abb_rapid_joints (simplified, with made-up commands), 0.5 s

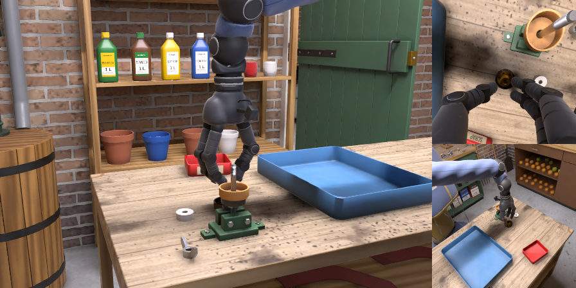R joints 124 23 -121 102 -67 27 90, 766 -77 79, 0 0 -100, 23 97 0, 26, tips 0 -25 176, 15 23 178, -15 24 178. Torso joints 455. Camera 177 543 352, 69 -68 -24, -70 -71 0
MoveAbsJ [123.7,22.6,-120.9,101.9,-67.2,26.6,89.7], v10, fine, tool0;
g_MoveTo 25.9;
Set_thumb [0.0,-24.7,176.5];
Set_index [15.2,23.4,178.5];
Set_middle [-15.2,23.9,178.4];
Set_torso [455.4];

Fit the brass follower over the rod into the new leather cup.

MoveAbsJ [121.0,22.7,-121.1,102.4,-66.2,23.7,90.4], v80, fine, tool0;
g_MoveTo 25.6;
Set_thumb [0.0,-25.1,176.6];
Set_index [15.2,23.2,178.6];
Set_middle [-15.2,23.8,178.5];
